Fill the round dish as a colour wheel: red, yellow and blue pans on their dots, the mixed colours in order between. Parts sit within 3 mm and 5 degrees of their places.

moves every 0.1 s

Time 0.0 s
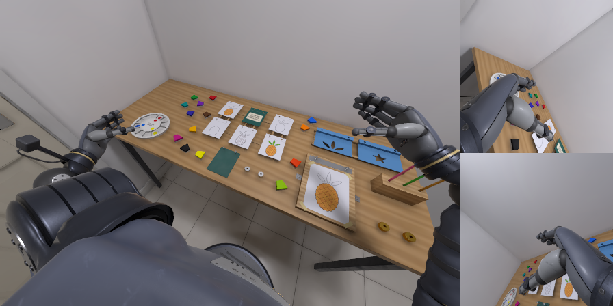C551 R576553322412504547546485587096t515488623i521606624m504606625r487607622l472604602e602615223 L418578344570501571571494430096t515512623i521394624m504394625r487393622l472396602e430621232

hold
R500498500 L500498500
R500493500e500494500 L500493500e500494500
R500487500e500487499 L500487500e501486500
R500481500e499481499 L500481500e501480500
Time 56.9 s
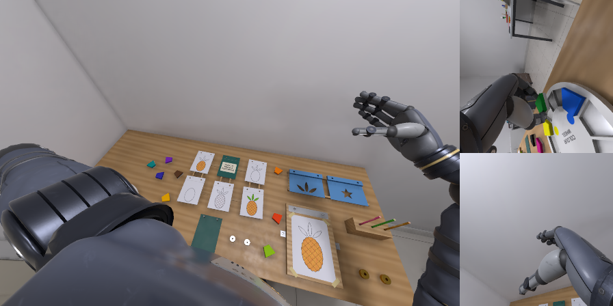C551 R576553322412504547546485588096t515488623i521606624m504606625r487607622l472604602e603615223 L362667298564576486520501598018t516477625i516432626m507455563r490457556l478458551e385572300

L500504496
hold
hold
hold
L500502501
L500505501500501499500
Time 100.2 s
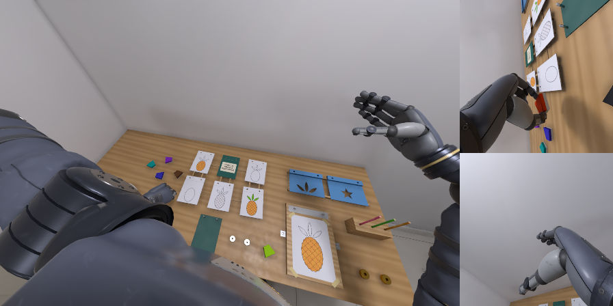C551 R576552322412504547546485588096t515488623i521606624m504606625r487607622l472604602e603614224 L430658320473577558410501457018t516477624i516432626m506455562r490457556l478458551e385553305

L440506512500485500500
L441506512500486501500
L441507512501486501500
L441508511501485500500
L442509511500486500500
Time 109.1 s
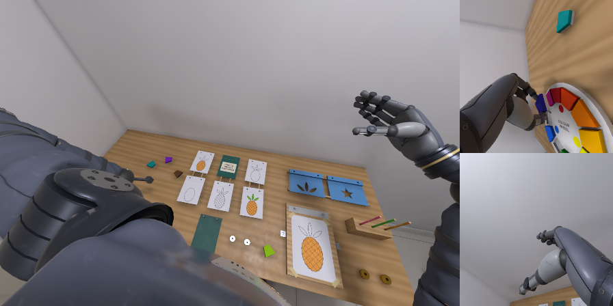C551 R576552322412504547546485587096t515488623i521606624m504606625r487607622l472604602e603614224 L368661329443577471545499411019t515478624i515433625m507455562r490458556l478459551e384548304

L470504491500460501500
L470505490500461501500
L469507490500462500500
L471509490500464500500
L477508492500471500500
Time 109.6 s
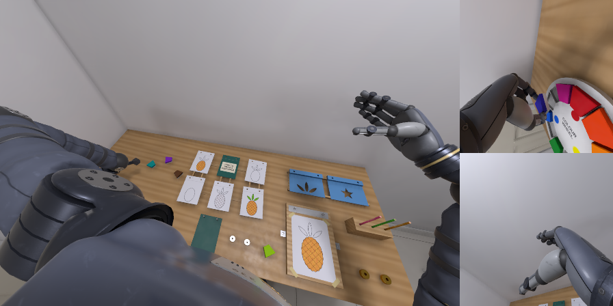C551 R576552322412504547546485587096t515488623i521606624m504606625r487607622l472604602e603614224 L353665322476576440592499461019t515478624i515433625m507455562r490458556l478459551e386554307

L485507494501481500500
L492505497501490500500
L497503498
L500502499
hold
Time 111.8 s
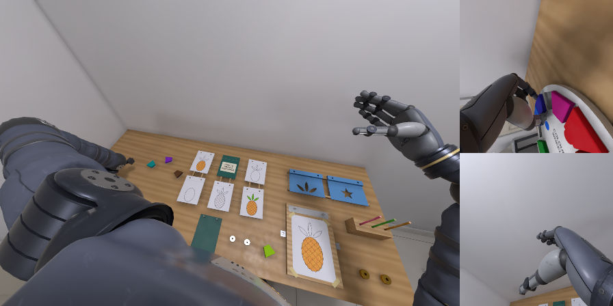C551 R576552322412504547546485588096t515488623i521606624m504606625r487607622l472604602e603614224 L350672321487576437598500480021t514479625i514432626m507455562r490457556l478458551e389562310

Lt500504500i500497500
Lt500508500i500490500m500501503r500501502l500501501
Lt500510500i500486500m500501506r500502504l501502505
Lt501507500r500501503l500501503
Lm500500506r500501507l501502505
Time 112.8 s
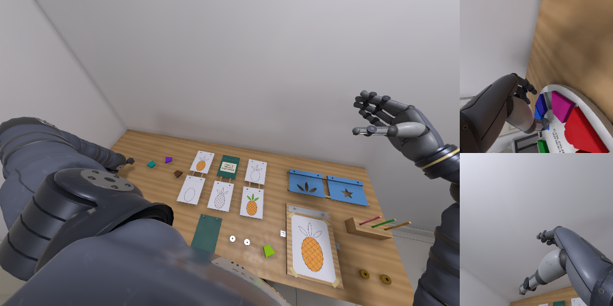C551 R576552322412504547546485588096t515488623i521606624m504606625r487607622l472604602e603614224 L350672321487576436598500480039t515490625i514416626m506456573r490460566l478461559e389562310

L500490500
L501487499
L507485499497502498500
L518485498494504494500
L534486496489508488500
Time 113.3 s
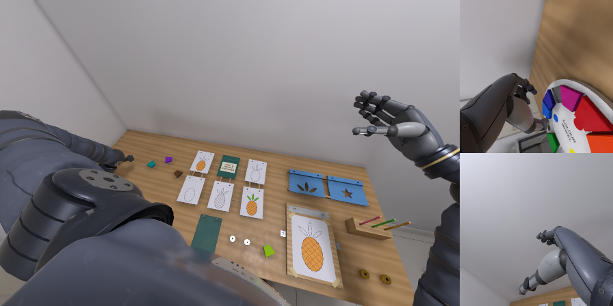C551 R576552322412504547546485587096t515488623i521606624m504606625r487607622l472604602e603614224 L353665320488574434597495477039t515490625i514416626m506456574r490460566l479461559e387556308

L551486493484512482500
L563486491481515479500
L568484491480516477500
L570484490480518476500
L570483489481519476500
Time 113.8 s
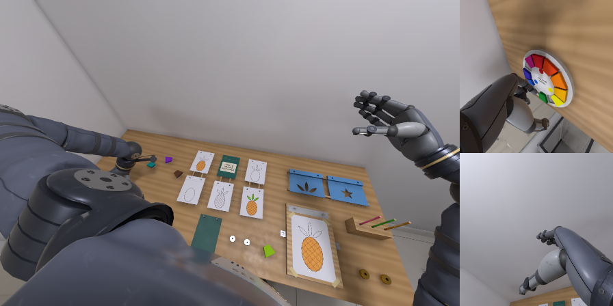C551 R576552322412504547546485587096t515488623i521606624m504606625r487607622l472604602e603614224 L386656315491553416577450461039t515490625i514416626m506456574r490460566l479461559e385551307

L571483488481520476500
L571483487481520476500
L571484487482521475500
L571485487483521475500e513518518
L570488486483522475500
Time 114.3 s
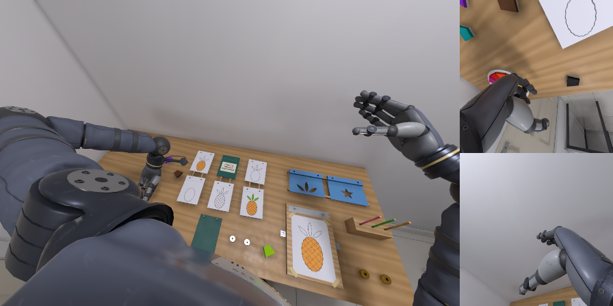C551 R576552322412504547546485587096t515488623i521606624m504606625r487607622l472604602e603614224 L423646308474531408530412462039t515490625i514416626m506456574r490460566l479461559e389557312

L569490486484522476500
L568494483485522476500
L568496483485523475500
L567499482486524475500
L565503482486523475500
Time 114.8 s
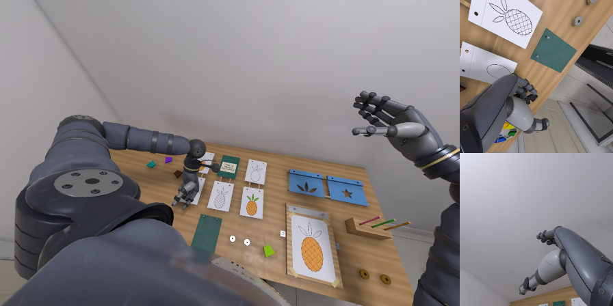C551 R576553322412504547546485587096t515488623i521606624m504606625r487607622l472604602e603615223 L459643300447524419474404488039t515490625i514416626m506456574r490460566l479461559e406573325

L564506481487523475500
L563509480487524475500
L561512479488525475500e556533511
L559514479488524475500e557530506
L558515478488524475500
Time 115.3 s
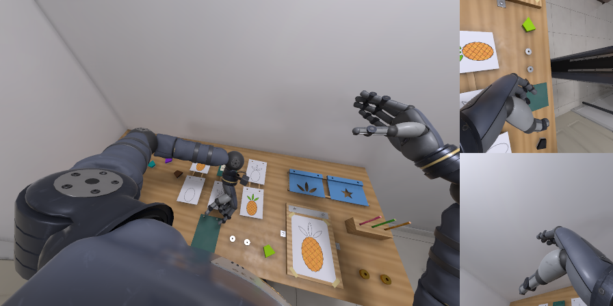C551 R576552322412504547546485587096t515488623i521606624m504606625r487607622l472604602e603614224 L491648291428537441438427530039t515490625i514416626m506456574r490460566l479461559e434592332

L557517477488525474500
L555517476489525474500
L554517475489525475500
L552518474489525475500
L551518473488525474500
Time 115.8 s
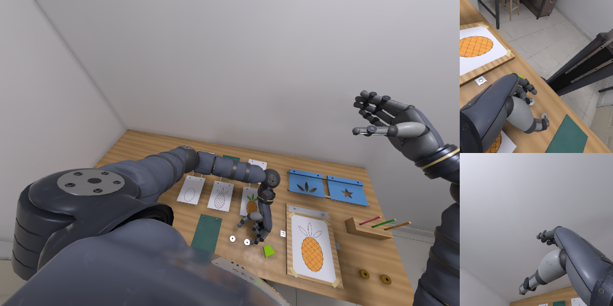C551 R576552322412504547546485587096t515488623i521606624m504606625r487607622l472604602e603614224 L521659279428560465439469572039t515490625i514416626m506456574r490460566l479461559e466605325

L546518474489524476500e552510475
L539517477491522479500
L529514483493516483500
L516510490496509490500
L507506496498504495500
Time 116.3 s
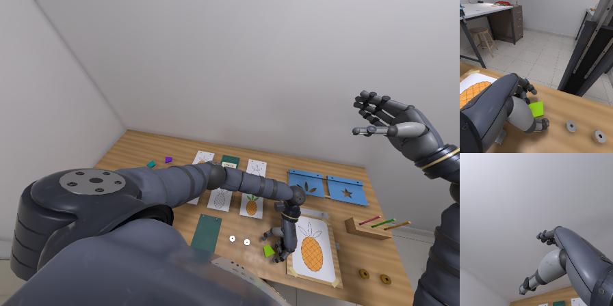C551 R576552322412504547546485587096t515488623i521606624m504606625r487607622l472604602e602614224 L540667269442578477462499592039t515490625i514416626m506456574r490460566l479461559e487609314

hold
hold
hold
L500506501t500496500i501502500
L499512501i501503500
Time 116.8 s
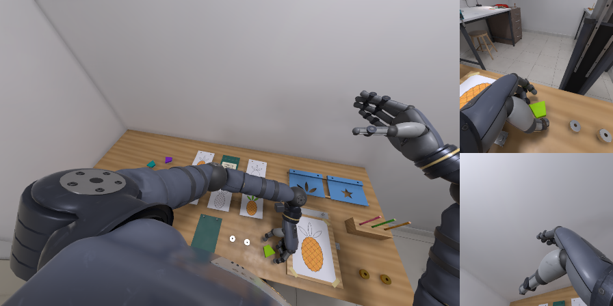C551 R576552322412504547546485587096t515488623i521606624m504606625r487607622l472604602e603614224 L541669269443578477463500593038t515489625i515417626m506456574r490460566l479461559e488609313

L499512500t500496500
L499509501t500496500i500504500
L500506501501500500500i500505500
L500503500t500497500
Lt500496500i500506500
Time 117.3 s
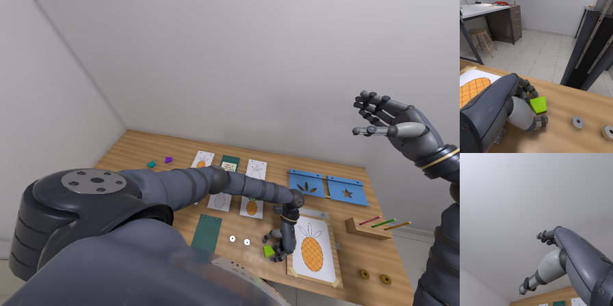C551 R576552322412504547546485587096t515488623i521606624m504606625r487607622l472604602e603614224 L541673269442578477463500593029t515484625i515423626m506456574r490460566l479461559e489610311

L500500500t500496500i500507500
Lt500496500i500507500
Lt500496500i500507500
Lt500496500i500507500
Lt500495500i500507500
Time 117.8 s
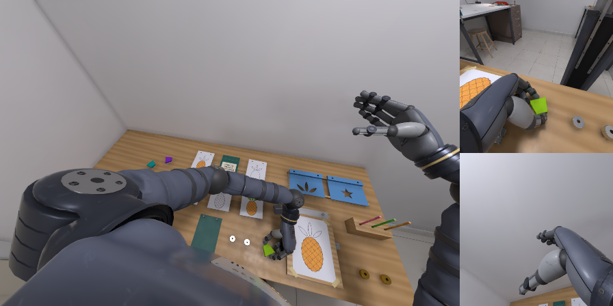C551 R576552322412504547546485587096t515488623i521606624m504606625r487607622l472604602e603614224 L541673269442579477463499593020t515479625i515431626m506456574r490460566l479461559e489610311

Lt500495499i500506498
Lt500490497i501511496m500500497r500500497l500500498
Lt501485496i502515495
Lm500500497r500500497l501500497
L500498500t501484497m500500497r500500497
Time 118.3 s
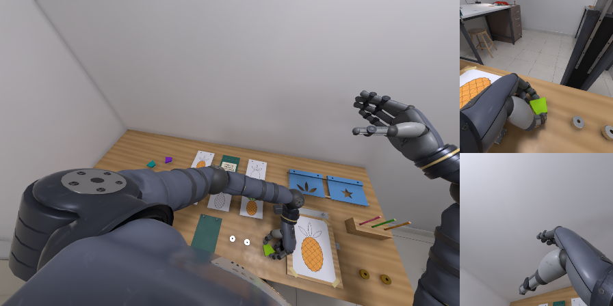C551 R576552322412504547546485588096t515488623i521606624m504606625r487607622l472604602e603614224 L541673269442579477463499593019t515478624i515434625m506456571r490460563l479461557e489610311

L500495500m500500497r500500497l501499498
L500490500m500500497r500500497l500500498
L499486500
L499485500m500500497r500500497l500500498
L500486500
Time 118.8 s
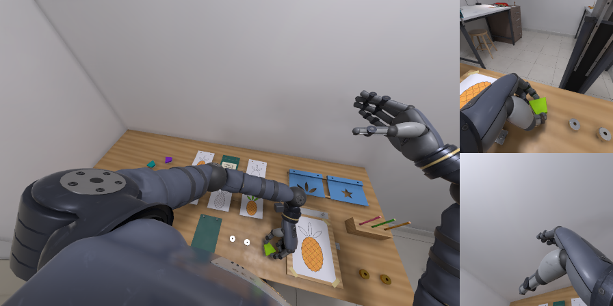C551 R576552322412504547546485587096t515488623i521606624m504606625r487607622l472604602e603614224 L540668269443579477463499593018t515478624i515433625m506456567r490460559l479460554e487609313

hold
L500497500m500500497r500499498l500499498
hold
hold
L497498500499500500500m500499499r499498499l500499499
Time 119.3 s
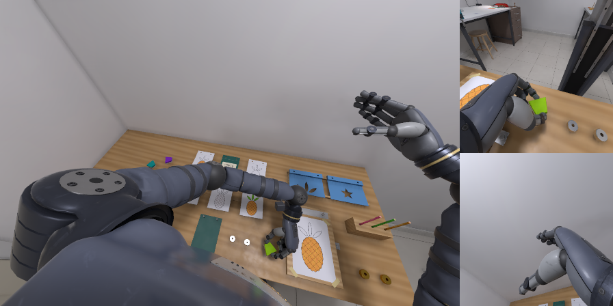C551 R576552322412504547546485587096t515488623i521606624m504606625r487607622l472604602e603614224 L540666269442579477463499593018t515478624i515433625m506456563r491459557l479459551e487609314

L493495501497499499500
L483491502494497497500
L472486504491495495500e460503515
L461483506489494495500
L455482508489493494500
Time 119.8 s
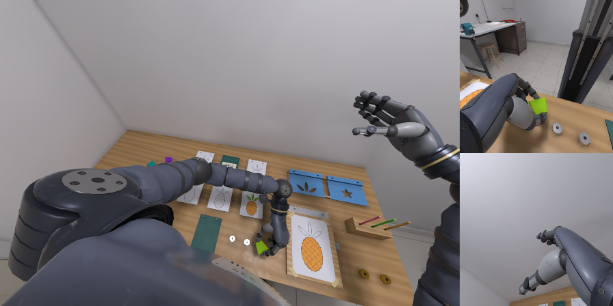C551 R576553322412504547546485588096t515488623i521606624m504606625r487607622l472604602e602614223 L529660270449578464457513589019t515478624i515433625m506455562r490458556l478458551e470610319

L450484509491492494500
L447485509492491495500
L444487509494491497500
L441488509496492497500e430479500
L438490509497493498500e432471498
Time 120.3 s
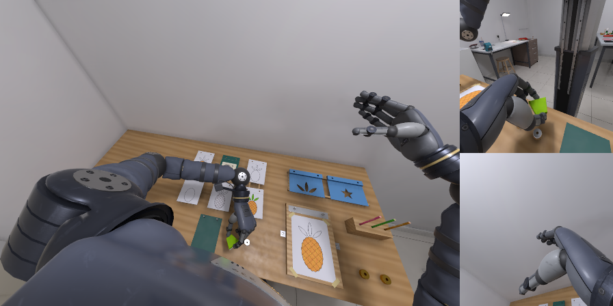C551 R576552322412504547546485588096t515488623i521606624m504606625r487607622l472604602e603615223 L501652274464577448446528579019t515478624i515433625m506455562r490458556l478458551e432605321

L436492509499494499500
L433495509500495500500
L431496509501495501500
L429498509503497502500
L427500509504499503500
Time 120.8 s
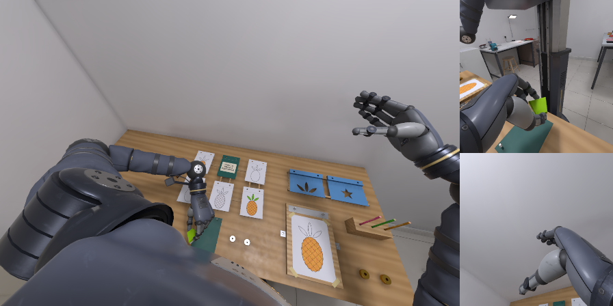C551 R576552322412504547546485588096t515488623i521606624m504606625r487607622l472604602e603614224 L465649279470578446438527574019t515478624i515433625m506455562r490458556l478458551e400582315

L426503509505500503500
L426505510505501504500
L425507511506504505500
L426509511506506505500
L427511512506507505500
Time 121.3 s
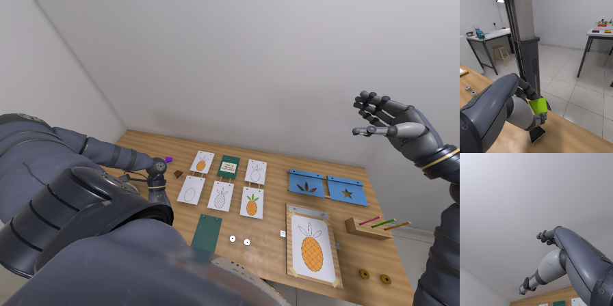C551 R576552322412504547546485588096t515488623i521606624m504606625r487607622l472604602e603615224 L425653284462581455440515578019t515478624i515433625m506455562r490458556l478458551e387557309

L428512514505509505500
L430514516505511506500
L433516517505512506500
L438519519504513505500
L445520519503514505500
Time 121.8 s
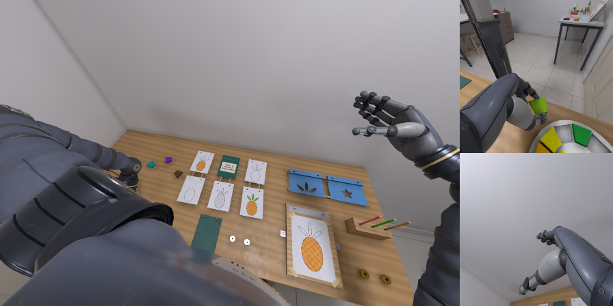C551 R576552322412504547546485588096t515488623i521606624m504606625r487607622l472604602e603614224 L387661293448580471455503589019t515478624i515433625m506455562r490458556l478458551e386553308

L459518515502512504500
L473515511502509503500
L487510506501506502500
L496505502
L500502501
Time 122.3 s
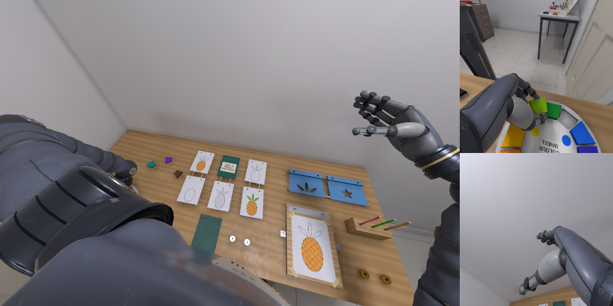C551 R576552322412504547546485587096t515488623i521606624m504606625r487607622l472604602e603614223 L373667299441578480468500595019t515478624i515433625m506455562r490458556l478458551e387559308

hold
hold
hold
L501502500501500499500
L502504499
L501506499
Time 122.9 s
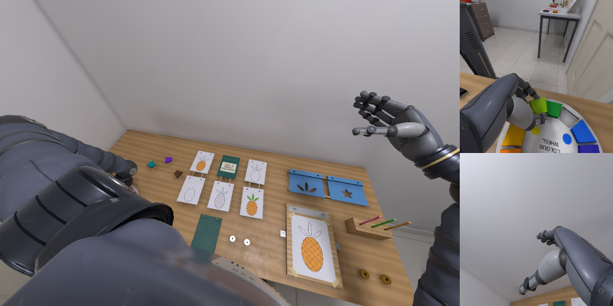C551 R576552322412504547546485587096t515488623i521606624m504606625r487607622l472604602e603614224 L374668299441579481468499595019t515478624i515433625m506455562r490458556l478458551e387559308

L500507500
L500507500
L500506500
L500505500
L501503500
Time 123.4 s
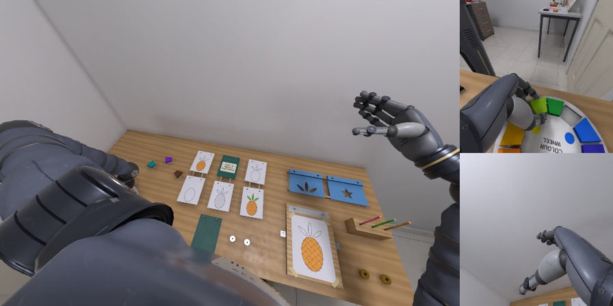C551 R576552322412504547546485588096t515488623i521606624m504606625r487607622l472604602e603614223 L374672299441579481468499595019t515478624i515433625m506455562r490458556l478458551e387563308

hold
L500500500
hold
Lt503485497r500499500
Lt502488498i501510498
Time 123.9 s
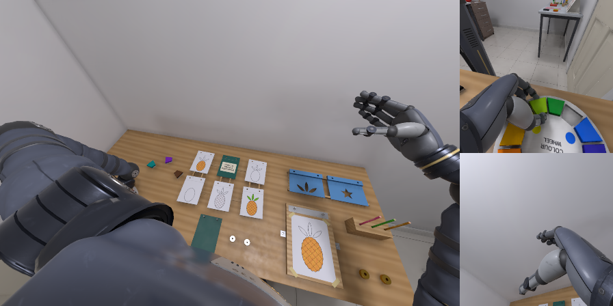C551 R576552322412504547546485587096t515488623i521606624m504606625r487607622l472604602e603614223 L374672299441579481468499595019t515478624i515433625m506455562r490457556l478458551e387563308

L500500500500499500500t500496499i500504499r500500499
Lt499501500i500499500r500501500
Lt499502500i500498500
Lt500503500i501497500
L500496500t500504500i501496500
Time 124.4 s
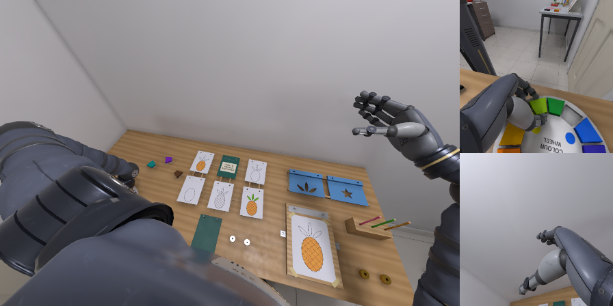C551 R576552322412504547546485587096t515488623i521606624m504606625r487607622l472604602e603614223 L374672299441579481467499595023t515480624i515431626m506455562r490458556l478458551e387563308

L500492500t500511500i500487500m500501505r500502503l500501504
L500488500500501500500t500509500i500487500m500502507r500501506l500501503
L502486502500502500500t500506500m500501508r500501505l501502505
L506485510500507500500t500501500i500497500m500500506l500500503
L512486520500514500500m500500505r500500502l500500503
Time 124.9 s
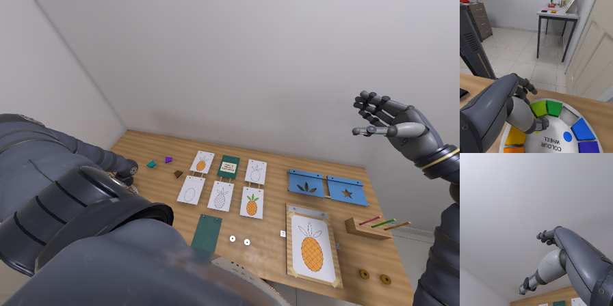C551 R576552322412504547546485587096t515488623i521606624m504606625r487607622l472604602e603614224 L375666301441579484472499596038t515490624i516417626m506456571r490460562l478460556e387558308

L520488533500523500500r500500502l500500503
L527489545500530500500r500500502l500500502
L531491551500535501500r500500502
L531493553500537501500r500500502l501500501
L531496554500537501500r500500502e511522509
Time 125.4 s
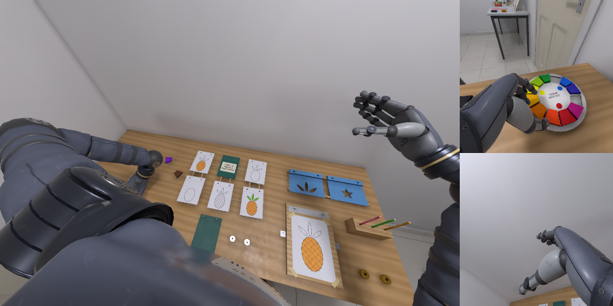C551 R576552322412504547546485587096t515488623i521606624m504606625r487607622l472604602e603614223 L388660325441579517527499596038t515490624i515417626m506457574r490460565l478460559e389564310

L530498555500537501500e513519511
L529501555500538501500l500501501
L529504554500538501500
L528509554501537500500
L527513554501537500500
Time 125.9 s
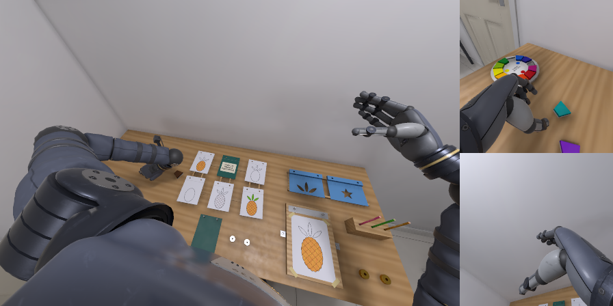C551 R576553322412504547546485587096t515488623i521606624m504606625r487607622l472604602e602615223 L405662357465578551582499557038t515490624i515417626m506457574r490460566l479461560e396573315

L524515549500534501500
L520516542500529500500
L513513527500519500500
L506508513500510500500
L502504504
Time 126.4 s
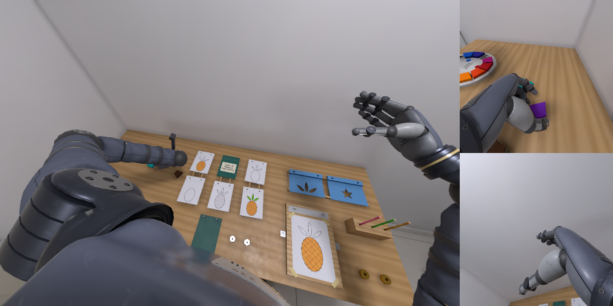C551 R576553322412504547546485588096t515488623i521606624m504606625r487607622l472604602e603615223 L415668376489578562598500518038t515490624i515417626m506457574r490460566l478461560e400578317

L500502501
hold
hold
hold
hold
L499506499500501500500t500495500i500504500
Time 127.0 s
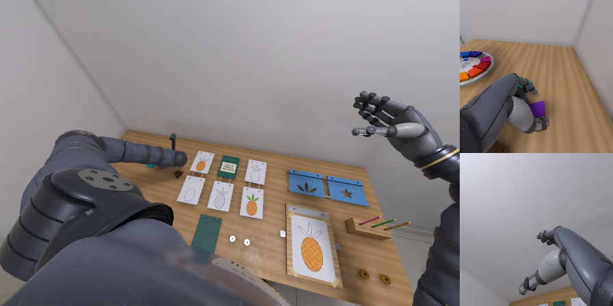C551 R576553322412504547546485587096t515488623i521606624m504606625r487607622l472604602e603615223 L415669376489578562599500517038t515490624i515417626m506457574r490460566l478461560e400579317

L499512499
L500512499i500504500
L500509499t500496500i500505500
L500505499t500496500i500505500
L500503500i500506500
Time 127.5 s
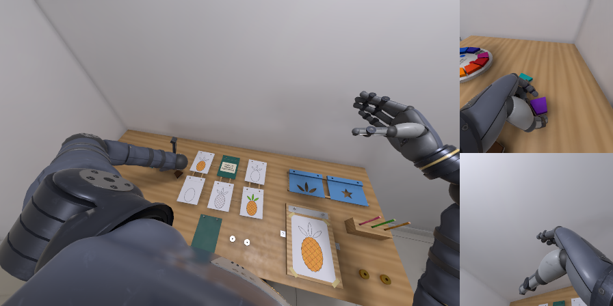C551 R576553322412504547546485588096t515488623i521606624m504606625r487607622l472604602e603615223 L415673376490578562599500516028t515483624i515424626m506457574r490460566l478461560e401582317

Lt500496500i500506500
Lt500496500i500506500
Lt500496500i500506500
Lt500496500i500506500
Lt500500499i500502500
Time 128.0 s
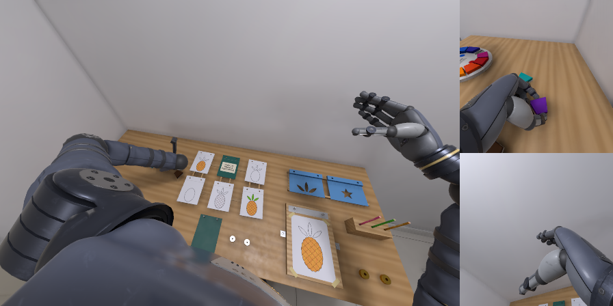C551 R576553322412504547546485587096t515488623i521606624m504606625r487607622l472604602e603615223 L415674376490578562599500516020t515479625i515431626m506457574r490460566l478461560e402582317

Lt500494499i500507498l500500499
Lt501489498i501512497m500500497r500500497l501500497
Lt501484497i502515496
L500497500m500500497r500500497
L500494500t501484497i502515496m500500497r500500497l501500497
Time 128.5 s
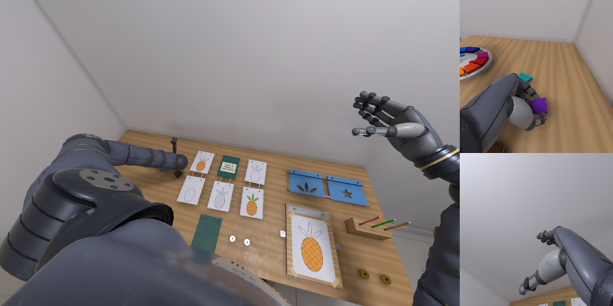C551 R576553322412504547546485588096t515488623i521606624m504606625r487607622l472604602e603615223 L415674376490578562599500516018t515478624i516433626m506457571r490460563l479461557e401582317

L500490500m500500497
L500487500m500500497r500500497
L500485500m500500497r500500497l500500498
L500486500
L500491500m500500497r500499497l500499498
